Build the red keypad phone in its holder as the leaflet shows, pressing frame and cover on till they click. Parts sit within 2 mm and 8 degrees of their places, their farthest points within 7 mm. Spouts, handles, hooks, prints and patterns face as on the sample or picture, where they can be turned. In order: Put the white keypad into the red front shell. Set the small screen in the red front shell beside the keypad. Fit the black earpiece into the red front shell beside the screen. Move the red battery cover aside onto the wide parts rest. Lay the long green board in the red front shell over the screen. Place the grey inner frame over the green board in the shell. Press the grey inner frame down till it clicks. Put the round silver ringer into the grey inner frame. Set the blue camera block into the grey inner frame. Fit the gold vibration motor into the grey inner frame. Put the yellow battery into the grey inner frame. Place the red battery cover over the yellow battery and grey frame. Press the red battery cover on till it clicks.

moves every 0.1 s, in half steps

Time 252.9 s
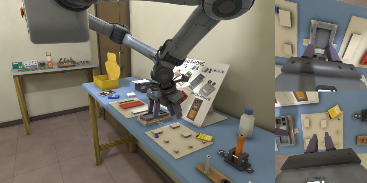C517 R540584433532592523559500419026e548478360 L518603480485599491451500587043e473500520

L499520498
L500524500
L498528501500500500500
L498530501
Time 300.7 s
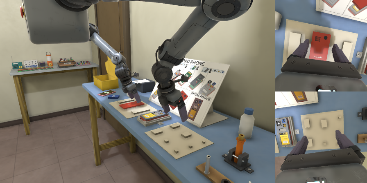C517 R540584434532592522557500418094e548478363 L495603536537591520549499413079e420494563

R503498492502490499500
hold
hold
hold
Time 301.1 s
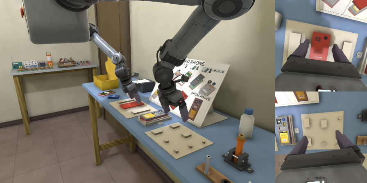C517 R540584433532592524559500419094e548478359 L495603536537591520549499413079e420494563

L500510500
L498520501501500502500
L498522501
L501518502
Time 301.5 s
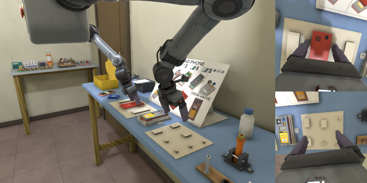C517 R540584433532592523559500419094e548478359 L495607537536591521549500413079e421496563

L499512503502498499500
hold
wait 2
L500500500500500500484
hold
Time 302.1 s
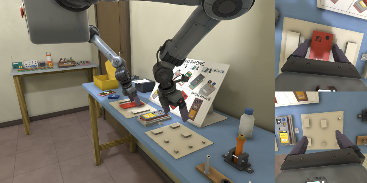C517 R540584433532592523559500419094e548478359 L494608537537591522550500413079e421497562

hold
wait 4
L500500500500500500494
hold
hold
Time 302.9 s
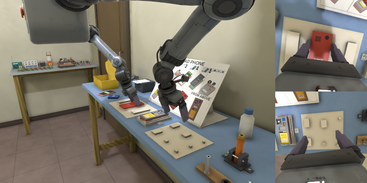C517 R540584433532592523559500419094e548478359 L494608537537591522550500413069e421497562

L502488499
L503476496
L506466490
L513460477
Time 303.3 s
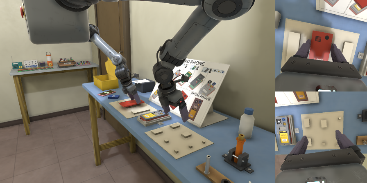C517 R540584433532592523559500419094e548478359 L495603536537591522550500413069e421495563

R502500499 L527456456
L537460437
L543476423e569512473
L546490417e579520461
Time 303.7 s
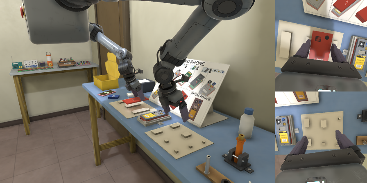C517 R540584433532592523559500419094e548478359 L502595523537591521550500413069e431496560

L548496416e576526455
L548498416
L545500418
L543500423499502498500
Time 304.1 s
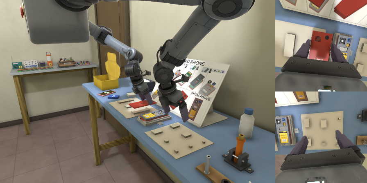C517 R540584433532592523559500419094e548478359 L513595505537591522550500413069e447502548

L534504437
L528508449
L522512461
L516516471
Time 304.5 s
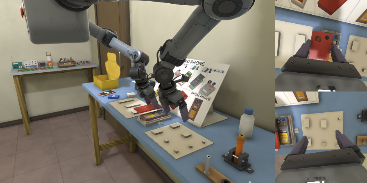C517 R540584433532592523559500419094e548478359 L520596493537590521549500413069e455506539

L510516481
L505514488
L503506496
L502502499
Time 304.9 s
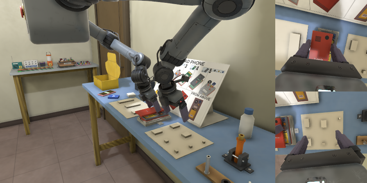C517 R540584433532592523559500419094e548478359 L521599490537590521549500413069e457508536

hold
hold
hold
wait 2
L507498492498500496500
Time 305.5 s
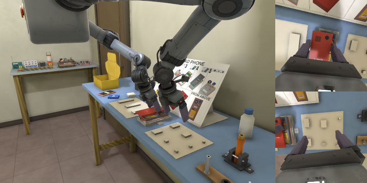C517 R540584433532592523559500419094e548478359 L522599490537590521549500413069e457508536

L516498483496500493500
L517498480496500493500
L514498484497500495500
L509504491
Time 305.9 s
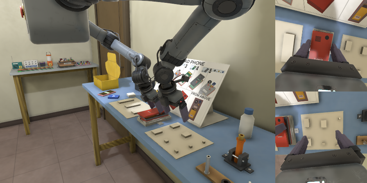C517 R540584433532592523559500419094e548478359 L525599486542589519549495413069e458508535

L506508499
L507506501
L511502499
L508504498500500504500
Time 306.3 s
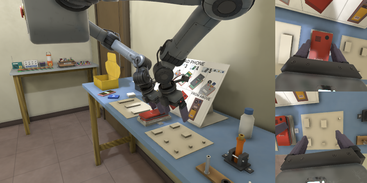C517 R540584433532592523559500419094e548478359 L527600486542589519549495413069e459509533

L502506499502500508500
L500508500502500508500
L498508501503500505500
L498506501502500504500
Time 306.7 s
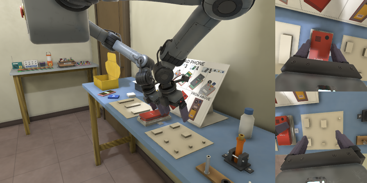C517 R540584433532592523559500419094e548478359 L527602486537591520549499413069e461509531

L498504501
hold
L498502501
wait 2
L498502501500500500510
L498502501500500500505
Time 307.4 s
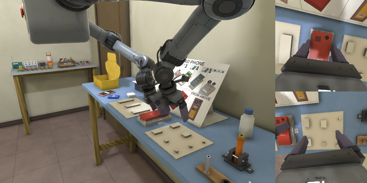C517 R540584433532592523559500419094e548478359 L527602486537591520549500413069e461510530

hold
hold
L502494499
L502484499
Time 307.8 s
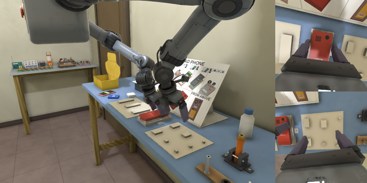C517 R540584433532592523559500419094e548478359 L527601486536591520549500413074e461510530

L496482497
L487490493
L483498489500500500460
L485502490500500500460
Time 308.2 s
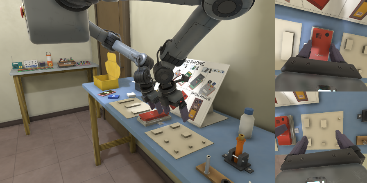C517 R540584433532592523559500419094e548478359 L524600484537591520549500413052e460510531

L490504494500500500470
L496504497
L499504498
hold
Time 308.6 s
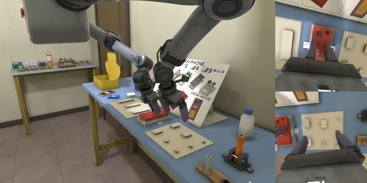C517 R540584433532592523559500419094e548478359 L523601484536591520549500413029e460510531

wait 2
L500502500
L500508500
L500512500
L500514500
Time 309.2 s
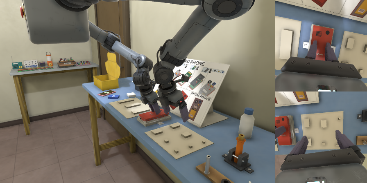C517 R540584433532592523559500419094e548478359 L523601483537591520549499413030e460511530

L498520501
L498526501
L497530499
R499500498 L496532500
L496532500
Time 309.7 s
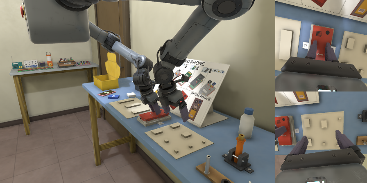C517 R540584434532592524559500419094e548478359 L523602483537591520549500413030e460511530

L498532501
hold
hold
L496522502
L494510506
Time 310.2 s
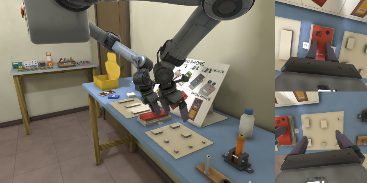C517 R540584433532592523559500419094e548478359 L523602484536591520549500413030e460511530

L481494519
L464476539501502502500
L452466559501504502500
L447466566498504501540
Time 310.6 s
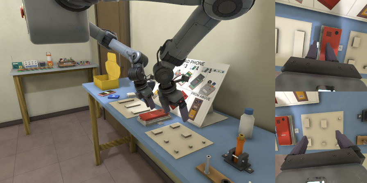C517 R540584433532592524559500419094e548478359 L515596493536591520547500412029e454508539

L442472569498504501540
L440474570500504500540
L442474569500504500540
L442474569499504503540
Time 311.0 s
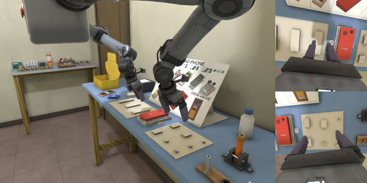C517 R540584433532592524559500419094e548478359 L502590508536591518545500411044e439501554

L442476567499504503540
L449478561498504501540e423460543
L457482552500504500529e434464533
L467486540
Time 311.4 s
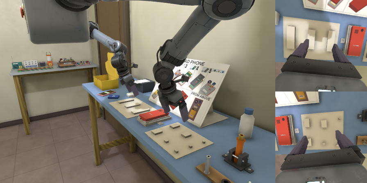C517 R540584433532592524559500419094e548478359 L491585521536592517542500409086e422492564

L477490526
L486496516
hold
L498500501
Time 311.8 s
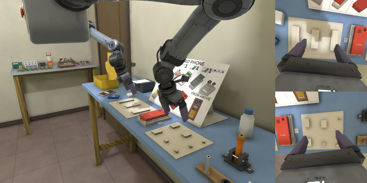C517 R540584433532592523559500419094e548478359 L488584524536592516542500409094e416490566

hold
hold
hold
hold
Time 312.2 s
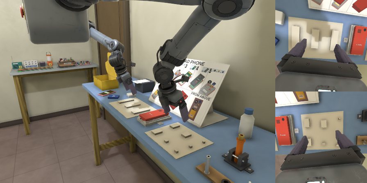C517 R540584433532592523559500419094e548478359 L488584524536592517542500409094e416490566

hold
hold
hold
hold
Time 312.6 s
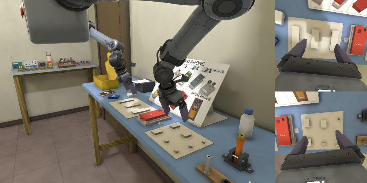C517 R540584433532592523559500419094e548478359 L488584524536592517542500409094e416490566

done
